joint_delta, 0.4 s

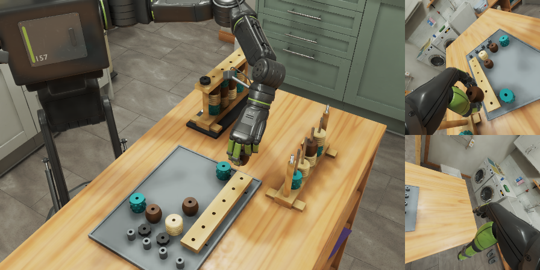R joints 91 33 -55 87 -121 100 -138, 580 -179 341, 0 0 -100, 100 0 0, 96, tips 15 -12 123, 21 106 124, 4 106 125, -13 107 122, -28 104 102. L joints 100 63 -110 71 128 -56 -56, 550 389 138, 1 0 -100, -63 78 -1, 35, tips 16 -19 124, 24 -69 125, 6 -69 126, -10 -41 57, -21 -41 52. Torso joints 455. Base. Camera 1302 27 938, -71 24 -66, 34 94 -2

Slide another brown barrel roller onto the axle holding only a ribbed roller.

R502499500498501501499500 L569534461505424534674485t501486497i499507498m500509497r500498498l500499498 T499 B500500500
